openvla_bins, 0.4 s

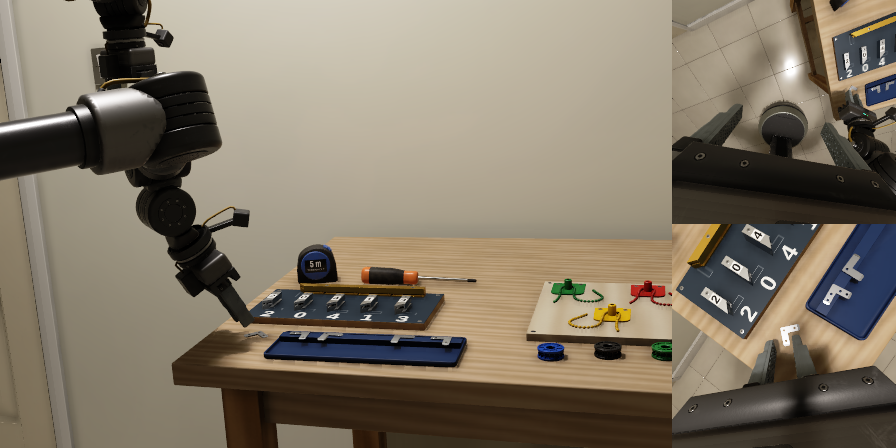R -146 140 1434, 48 78 41, 47 17 -87, 24. L -338 -172 1566, 7 97 22, 62 13 -77, 110. Camera 476, -7 -97 -22

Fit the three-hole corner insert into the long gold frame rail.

135 140 133 128 128 128 55 128 128 128 128 128 128 255
